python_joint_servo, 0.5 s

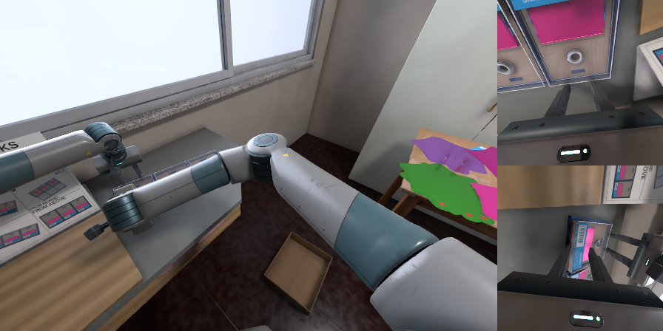R joints 83 -12 -100 95 -144 79 0, 572 291 41, 63 31 -71, 63 31 71, 43. L joints 83 48 -89 90 -114 79 72, 734 373 26, 30 15 -94, -45 89 0, 49. Torso joints 579. Base. Head -9 40. Camera 139 -11 553, 75 -12 -65, -16 -99 0
right.servo_j([1.445, -0.210, -1.747, 1.658, -2.507, 1.372, -0.001])
right.gripper.move(0.043)
left.servo_j([1.450, 0.829, -1.546, 1.565, -1.985, 1.384, 1.249])
left.gripper.move(0.049)
torso.move(0.579)
base.move(0.000, 0.000, 0.000)
head.move(-0.161, 0.706)

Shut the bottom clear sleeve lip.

right.servo_j([1.448, -0.206, -1.744, 1.682, -2.506, 1.388, 0.009])
left.servo_j([1.465, 0.828, -1.540, 1.558, -1.973, 1.398, 1.237])
